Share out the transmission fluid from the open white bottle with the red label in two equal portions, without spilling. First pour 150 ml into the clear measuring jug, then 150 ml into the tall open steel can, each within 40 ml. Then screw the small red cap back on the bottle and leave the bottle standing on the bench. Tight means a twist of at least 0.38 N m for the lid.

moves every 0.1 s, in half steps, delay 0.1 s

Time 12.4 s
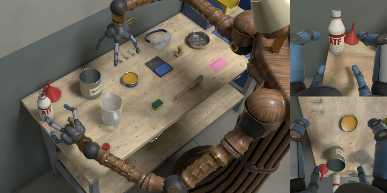C552 R490846599500600500495500400195t500390679i609500679m500609679r391500679e576787657 L420883503434518573544430557136t500578679i578500679m500422679r422500679e564869413

L495510509
hold
hold
L503496497
hold
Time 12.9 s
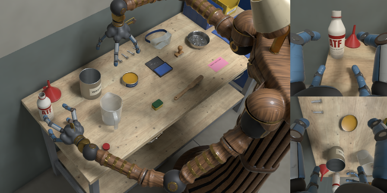C552 R490846599500600500495500400195t500390679i609500679m500609679r391500679e577787657 L418885505432513573546430555136t500578679i578500679m500422679r422500679e564872417

hold
hold
L505494497
hold
hold
hold
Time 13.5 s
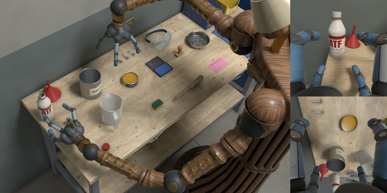C552 R490846599500600500495500400195t500390679i609500679m500609679r391500679e577787657 L418885505432513572546430555136t500578679i578500679m500422679r422500679e565872417

L486500511t500496500i495500500m500505500r504500500
L468502524
L460504536t500496500r505500500
L457506540t500496500i495500500m500505500r505500500
L460506538t500500499i499500500m500501500r501500500
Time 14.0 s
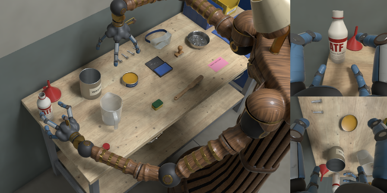C552 R490846599500600500495500400195t500390679i609500679m500609679r391500679e576787657 L410886512433512573546430554126t500573679i573500679m500427679r427500679e557867428

L465506534t500494499i490500499m500510499r510500499
L473504530t500498500i498500500m500502500r502500500
L478502527t500493500i491500499m500509499r509500499
L481500522t500501500i503500500m500497500r497500500
L487498517
